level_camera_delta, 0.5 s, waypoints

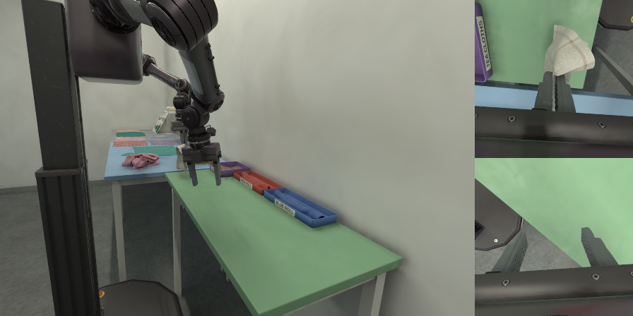R -90 237 743, 16 98 7, 95 -13 -27, 70. L -260 197 1210, 4 100 2, -90 5 -42, 4. Base. Camera 365, 1 21 98, 100 -3 0

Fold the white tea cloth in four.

R500500500500500500500 L500500500500500500496 B500500500
